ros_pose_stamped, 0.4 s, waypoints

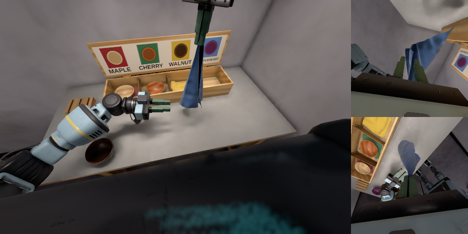R 494 -155 401, -12 10 -99, -67 -75 1, 2. L 460 -44 177, -16 -98 -8, 99 -16 -1, 24. Base. Head -12 55. Camera 148 -14 549, 56 -11 -82, -20 -98 0
right_pose: {position: {x: 0.4938, y: -0.1549, z: 0.4005}, orientation: {x: -0.931, y: 0.356, z: 0.071, w: 0.024}}
right_gripper: {position: 0.0019}
left_pose: {position: {x: 0.4598, y: -0.0438, z: 0.1775}, orientation: {x: 0.557, y: 0.478, z: -0.519, w: 0.438}}
left_gripper: {position: 0.0240}
base: {forward: 0.0000, left: 0.0000, turn_left: 0.000}
head: {pan: -0.201, tilt: 0.967}

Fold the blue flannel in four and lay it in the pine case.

right_pose: {position: {x: 0.4935, y: -0.1543, z: 0.4004}, orientation: {x: -0.931, y: 0.357, z: 0.072, w: 0.024}}
right_gripper: {position: 0.0000}
left_pose: {position: {x: 0.4596, y: -0.1024, z: 0.1770}, orientation: {x: 0.582, y: 0.453, z: -0.536, w: 0.411}}
base: {forward: 0.0008, left: -0.0002, turn_left: 0.000}
